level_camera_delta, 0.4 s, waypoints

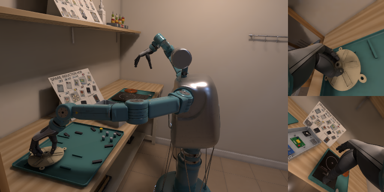R 7 200 1270, 0 100 0, -96 0 27, 96, tips 15 -12 123, 21 106 124, 4 106 125. L -397 494 625, 0 100 0, 97 0 25, 30, tips 15 -24 124, 23 -69 125, 6 -69 126. Base. Camera 529, 2 32 95, 100 -6 0

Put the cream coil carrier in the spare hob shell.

L500500500500500500493t500496500i500505500m500500499 B500500500
